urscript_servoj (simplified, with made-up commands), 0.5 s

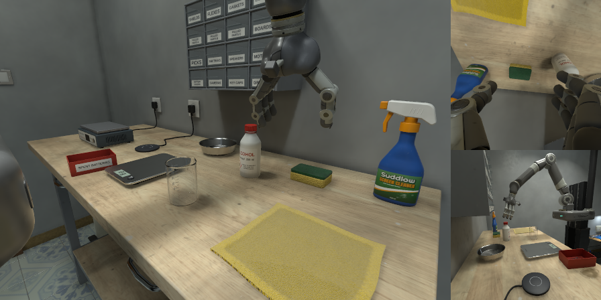R joints 23 20 16 111 -10 35 -112, 641 -66 1071, 35 4 -94, -10 100 0, 116, tips 0 -71 176, 30 69 178, 0 68 178, -30 69 178. Torso joints 814. Camera 151 -307 1147, 70 65 -29, 68 -73 -1
servoj([0.3933, 0.3476, 0.2808, 1.9317, -0.1774, 0.6145, -1.9528])
rq_move(61)
set_thumb([0.000, -0.071, 0.176])
set_index([0.030, 0.069, 0.178])
set_middle([0.000, 0.068, 0.178])
set_ring([-0.030, 0.069, 0.178])
set_torso([0.814])

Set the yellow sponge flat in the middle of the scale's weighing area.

servoj([0.2527, 0.6212, 0.1539, 1.7000, -0.2214, 0.5351, -1.7892])
rq_move(60)
set_thumb([0.000, -0.072, 0.176])
set_index([0.030, 0.068, 0.178])
set_ring([-0.030, 0.068, 0.178])
